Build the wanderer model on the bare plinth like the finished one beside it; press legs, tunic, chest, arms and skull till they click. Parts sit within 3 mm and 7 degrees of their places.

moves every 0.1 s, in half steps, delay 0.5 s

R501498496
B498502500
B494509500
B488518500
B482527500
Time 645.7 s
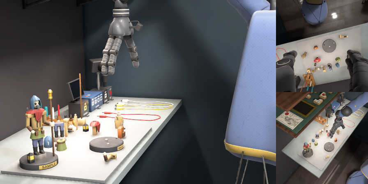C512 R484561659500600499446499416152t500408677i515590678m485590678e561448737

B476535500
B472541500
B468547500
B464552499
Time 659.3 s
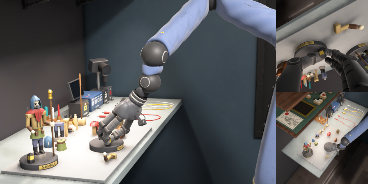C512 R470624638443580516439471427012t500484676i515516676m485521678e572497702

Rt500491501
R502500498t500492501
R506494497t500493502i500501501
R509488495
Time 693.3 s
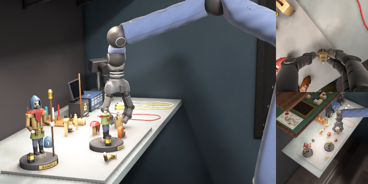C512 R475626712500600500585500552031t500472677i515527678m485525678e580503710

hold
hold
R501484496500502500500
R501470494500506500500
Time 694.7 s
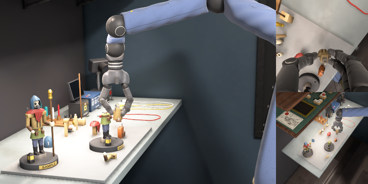C512 R474614701499600499599501512026t500476675i515526677m485525678e582500709

R490464437498564500500e482474476
R491462439498564498500e484472476
R491460439498564498500e483484480
R489462439498564498500e484482478
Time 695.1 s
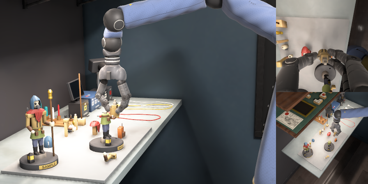C512 R472607687499600498594500466026t500476675i515526677m485525678e579495706

R491462439498564498500e486474474
R493458438498564498500e486476476
R494460438498564498500e490470473
R497464440498566498500t500536482m500467486e490476477
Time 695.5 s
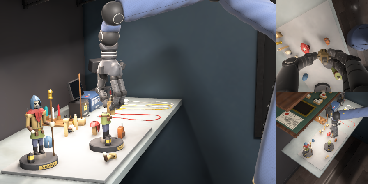C512 R470600675498600498568499427026t500476675i515526677m485525678e576488701

R499474443498564498500e488496490
R501488451496558499500e489500492
R499502470496542499500e492492489
R502508484498528500500e493498493
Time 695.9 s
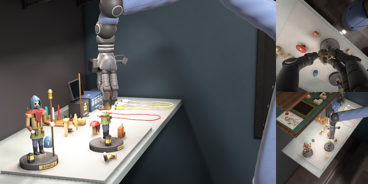C512 R467591660498600497521497402026t500476675i515526677m485525678e573481694

R501506492
R501502496500504500500
hold
hold
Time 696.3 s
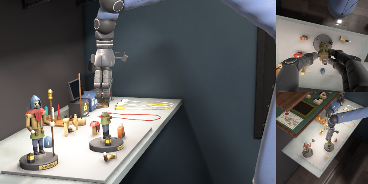C512 R467589651498600496480495402026t500476675i515526677m485525678e572478691

R502502498
R502506500
R502508500
R502506498
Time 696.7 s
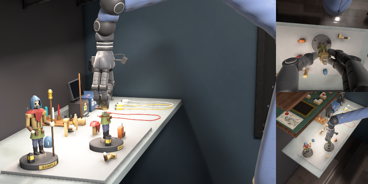C512 R467590650497600496474495404026t500476675i515526677m485525678e571478691

R502504498
R502502498
R502502498
R502504498
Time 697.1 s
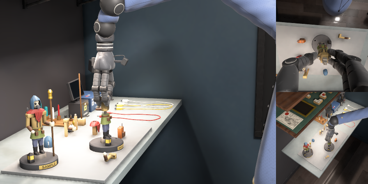C512 R468591650497600496474495404026t500476675i515526677m485525678e571479691

hold
hold
hold
R500500498
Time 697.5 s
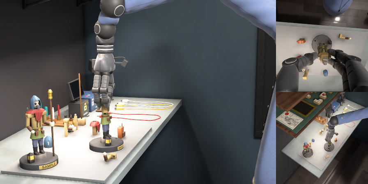C512 R468593650497600496474495404026t500476675i515526677m485525678e571480692

R500504498
R499508496
R501510496
R502514498
R502520498
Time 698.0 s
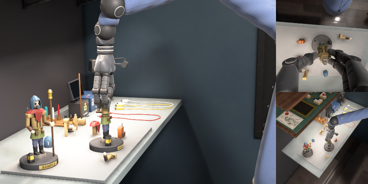C512 R468594650497600495474495404026t500476675i515526677m485525678e571480692

R500524498
R500528498t500537481i500470488m500468487
R502530498
R502530498
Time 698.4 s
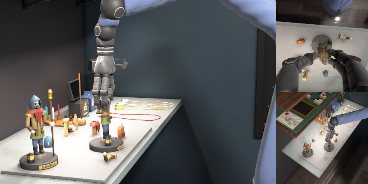C512 R468594650497600496474495404026t500476675i515526677m485525678e571481692

hold
hold
R501520496
R501512496
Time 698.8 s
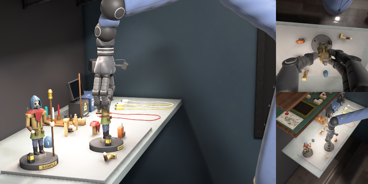C512 R468595650497600495474495404026t500477674i515526677m485525677e570482692

R501504496e497496496
R501496496
R501494496
R501492496
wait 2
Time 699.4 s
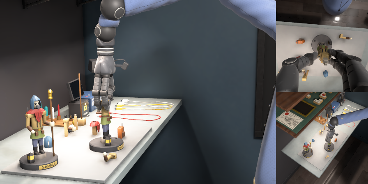C512 R468595651497600495474495404026t500477674i515526677m485525678e571481692

R502494498t500519492i500484495m500483494
R502496498t500501500i500499500m500499500
Rt500499500i500501500m500501500
Rt500498500i500502500m500502500
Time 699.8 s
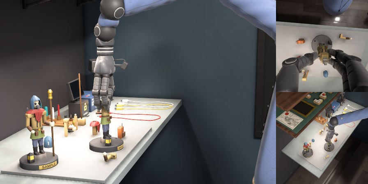C512 R468595650497600496474495404026t500477675i515526677m485525678e571480692

R500496498t500497500i500503500m500503500
R500492498t500493500i500507500m500508500
R502482498t500491501i500508500m500509500
R502474498i500507500m500508499
R502470498i500503500m500503500
R502470498i500499500m500499500
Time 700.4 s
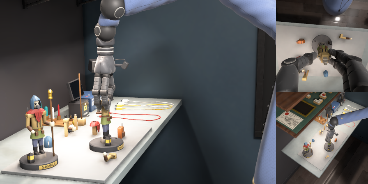C512 R468594651497600496474495404032t500474675i515529678m485528678e571480692

R502480498
Ri500498500
hold
hold
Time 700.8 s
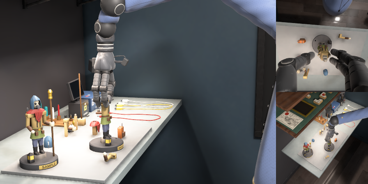C512 R468591651497600496474495404048t500466676i515537678m485536678e572479691

R502484498500498500500t500504500i500492500m500495500
R502470500500494500500i500495500
R505452505498482502500i500495500m500495500
R506444515498470502500t500504501i500495500m500495500e523470492
R507454529496458503500t500504501m500495500e523472494
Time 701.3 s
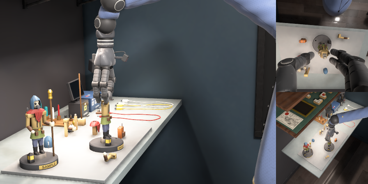C512 R468588651497600496474495404047t500465676i515535678m485535678e572477691

R502474538497450505500t500501500i500501500m500499500
R491500546497444507500t500503499i500497499m500497499
R483520549497442507500t500501500i500500501m500499500
R475534548497442507500t500505499i500496499m500496499e486516502
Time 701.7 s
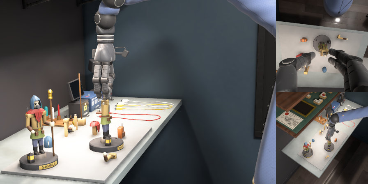C512 R468582652497600495480494402039t500469676i515530678m485530678e575474690

R469538547497444507500t500509498i500494499m500494499e477518497
R462540544497446509500t500500501i500499500m500500501e471524496
R458542543498450510500t500497501i500501501m500502501e464540506
R456544541500450510500e459552508
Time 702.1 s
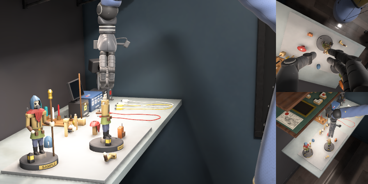C512 R468577660496600491516492402033t500471676i515527678m485527678e579470690

R450544542500450510500e453560507
R445542539498452510500e447562500
R443538535498452510500e444562494
R440534533500452512500e439560485
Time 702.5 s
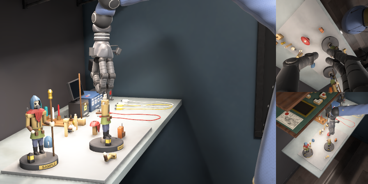C512 R460586672496599486559491420024t500477676i515523677m485523678e573476690

R438532532500452512500e434560476
R436528530500452512500e430558466
R434526528500452514500e427560461
R439526524500452514500e431560458
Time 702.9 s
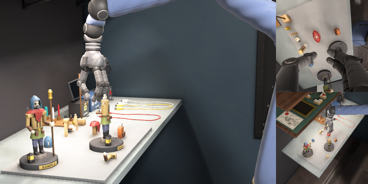C512 R449596681495598482584494447029t500473677i515525678m485525678e563487690

R450524516500454512500e437560457
R468520505500466510500e457548472
R486516498501480508500e476536490
R498508498501492504500
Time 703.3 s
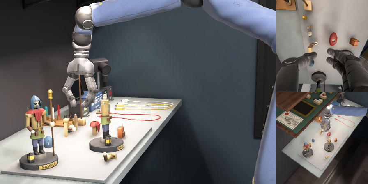C512 R437602687495598479597500476029t500473677i515525678m485525678e553495685

R502500498500498502500
hold
hold
R499506494
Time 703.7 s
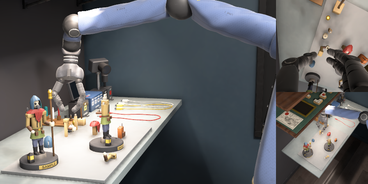C512 R426608691494597476599508507030t500473677i515525678m485525678e541505677

R499518492
R498528490
R498530490
R500526490
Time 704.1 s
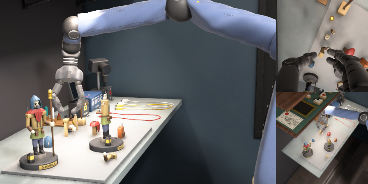C512 R425610691493597476599510511030t500473677i515525678m485525678e541507678

R501518492
R501506494
hold
hold
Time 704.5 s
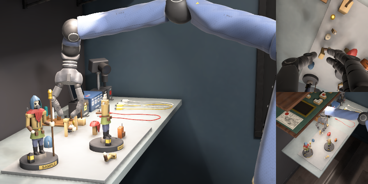C512 R425614690493597476599510511030t500473677i515525678m485525678e540510679

hold
Rt500505501m500496501
Rm500492498
Rt500506501m500491498
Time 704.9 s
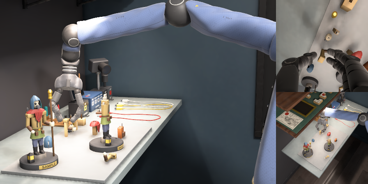C512 R425618689493597476599510511030t500473677i515525678m485525678e540512679

Rt500508499m500491497
Rm500492498
Rm500492497
Rt500504499m500491497
Rt500506499
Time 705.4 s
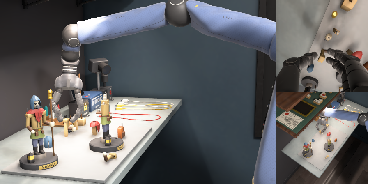C512 R425618689493597476599510511023t500477678i515525678m485521678e540512679

Rt500507498
Rt500509498
Rt500509497
Rt500510496
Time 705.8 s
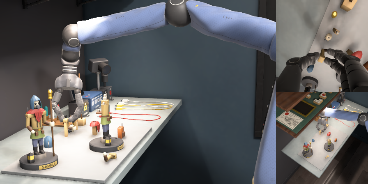C512 R425618689493597476599510511016t500482677i515525678m485516677e540512679

R502496498
R502482498
R504466497
R513448494
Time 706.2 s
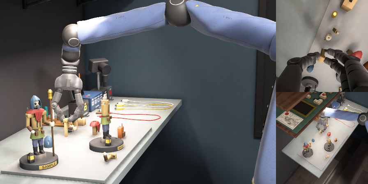C512 R425618689493597476599510511014t500484677i515525678m485516677e540511679

R526442488
R553438478
R580442469500500500500
R598444465
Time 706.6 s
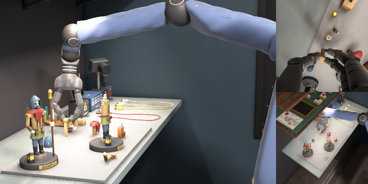C512 R424616689493597476599510511013t500485677i515525678m485517677e541510679

R603448460
R598448456498500500500
R594446451
R586444438498498500500
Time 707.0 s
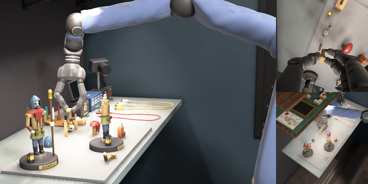C512 R430606687493597476599510511013t500485677i515525678m485517677e548502683

R574448426500498500500e562470521
R555464421500498500500e538480510
R537484425e519496507
R518508449498500500500e503510508
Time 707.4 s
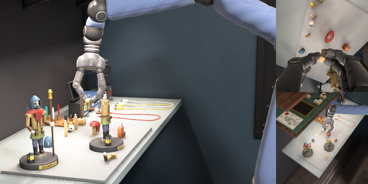C512 R453593679491597477599512511013t500485677i515525678m485517677e575490701

R508518472
R504512487
hold
hold
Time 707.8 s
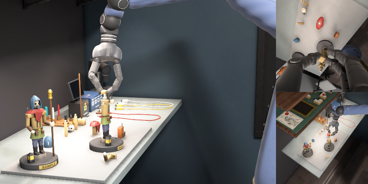C512 R468584664489597477598514512013t500485677i515525678m485517677e586485704

hold
R497500496497498496500
R495502495497494492500
R495502493497494492500
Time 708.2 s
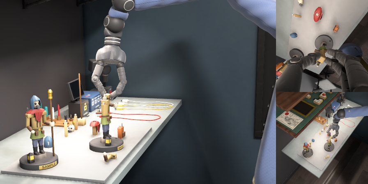C512 R469587659489597476598514511013t500485677i515525678m485517677e586486705

R495500493497496494500
R499502496497498496500
R502504498
R501506496
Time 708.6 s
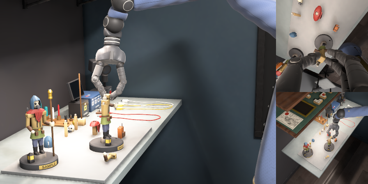C512 R469587659491596475599512512013t500485677i515525678m485517677e586486705

R501504496
R499504496
R500506498
hold
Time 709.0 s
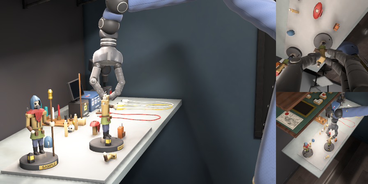C512 R468588658495596473599509515013t500485677i515525678m485517677e582487703

hold
hold
hold
Rt500499500m500495498
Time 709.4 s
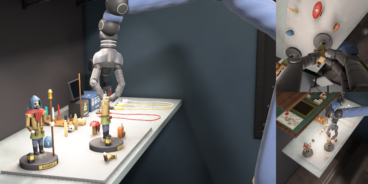C512 R468590658495596473599509515013t500485676i515525678m485517677e581488703

Rt500501500m500499500
Rt500499500i500502500m500501500
Rt500498500i500503500m500503500
R501498496t500497500i500505500m500504500
Rt500488500i500508500m500509500
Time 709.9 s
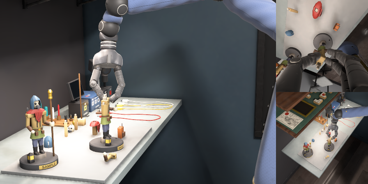C512 R468590658495596473599509515014t500485676i515525678m485517677e581488703

Rt500485500i500508500m500511501
Rt500488500i500504500m500508501
Ri500499500
Ri500497500
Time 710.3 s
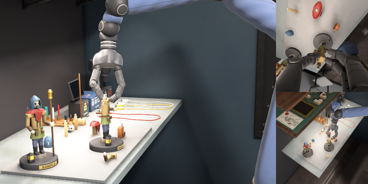C512 R468590658495596473599509515018t500483677i515527678m485520677e581488703

R500490498i500497500m500501500
R500478498502502500500
R493470497508512497500
R487470496517526493500
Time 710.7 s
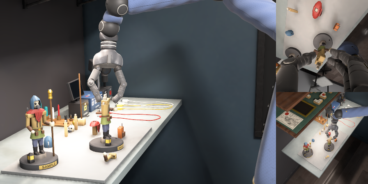C512 R468590658495596473599509515041t500468677i515534678m485530678e581488703

R479474497525538490500
R477480497529544489500e446462440
R477484497527542490500e449450429
R484486498521532493500e460456437
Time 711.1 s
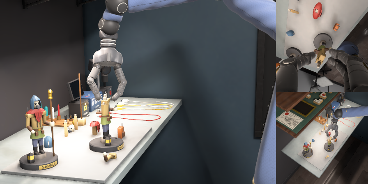C512 R468587658495597475599508511040t500468677i515531678m485530678e581486702

R492488499514518496500e474478462
Re485496484
hold
R502498498500500500500
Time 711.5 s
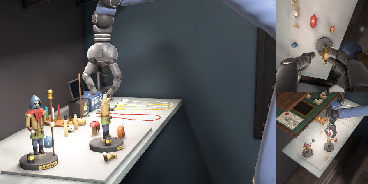C512 R464583659497600492599502486040t500468677i515531678m485530678e574480694

hold
hold
hold
R499498496
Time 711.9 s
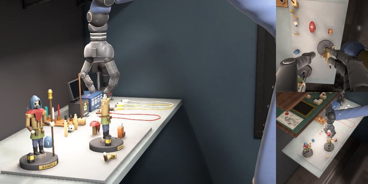C512 R462582659500600499597500475040t500468677i515531678m485530678e569473685

R499498496
hold
hold
R500506498
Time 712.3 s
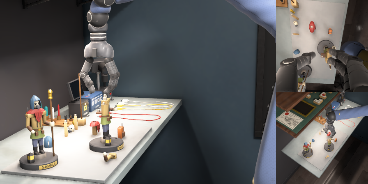C512 R462582659500600499597500475040t500468677i515531678m485530678e569473685

R500514498
R500516498
R502512498
R501512496
R501514496
R499518496
R497524496
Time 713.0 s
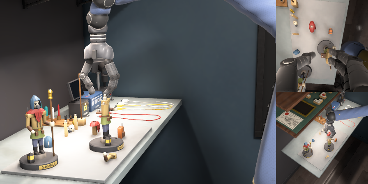C512 R462584659500600499597500475040t500468677i515531678m485530678e568475685

R495526497
R497526496m500503504
hold
Rm500503505
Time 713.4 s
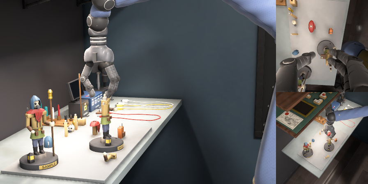C512 R462586659500600499597500475039t500468677i515531678m485529676e568476686

R497514496
R499502496m500504506
R501492496
R501484496
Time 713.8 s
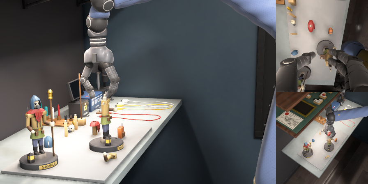C512 R462587659501600498597499475039t500468677i515531678m485529675e567477686

R503478495m500503503
R503474495m500501500
R504482497m500498498
R502492498m500497497
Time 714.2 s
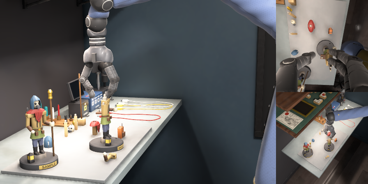C512 R462586659501600498597498475040t500468677i515531678m485530678e567476685

hold
hold
hold
hold
